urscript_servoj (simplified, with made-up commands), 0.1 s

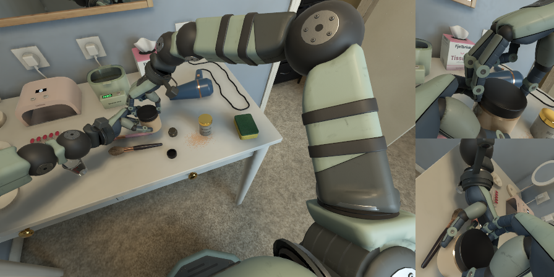R joints 129 14 44 80 12 -38 -66, 560 -7 147, 0 0 -100, 32 95 0, 48, tips 9 10 104, 21 71 106, 5 70 105, -9 36 47. L joints 106 39 53 101 -8 1 -8, 561 -1 110, -10 -90 -42, -99 12 -1, 53, tips 11 -6 105, 20 -71 105, 5 -72 105, -9 -36 47. Torso joints 576. Camera 125 -27 541, 57 -22 -79, -36 -93 0
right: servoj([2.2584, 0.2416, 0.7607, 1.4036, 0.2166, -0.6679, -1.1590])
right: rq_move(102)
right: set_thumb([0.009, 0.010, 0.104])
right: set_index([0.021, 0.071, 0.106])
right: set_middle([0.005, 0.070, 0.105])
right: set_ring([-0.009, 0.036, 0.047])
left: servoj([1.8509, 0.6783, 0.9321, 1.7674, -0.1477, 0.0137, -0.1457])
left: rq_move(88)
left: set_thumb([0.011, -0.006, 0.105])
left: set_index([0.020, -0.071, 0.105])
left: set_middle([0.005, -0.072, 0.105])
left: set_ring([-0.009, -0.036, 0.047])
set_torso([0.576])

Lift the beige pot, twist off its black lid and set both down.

right: servoj([2.1924, 0.1918, 0.7260, 1.2298, 0.0973, -0.9359, -1.3588])
right: rq_move(151)
right: set_thumb([0.013, 0.044, 0.094])
right: set_index([0.018, 0.050, 0.102])
right: set_middle([0.005, 0.052, 0.100])
left: servoj([1.8318, 0.6496, 0.9266, 1.6456, -0.1841, -0.2134, -0.1754])
left: rq_move(134)
left: set_thumb([0.015, -0.043, 0.096])
left: set_index([0.019, -0.050, 0.102])
left: set_middle([0.004, -0.055, 0.101])
left: set_ring([-0.009, -0.036, 0.046])
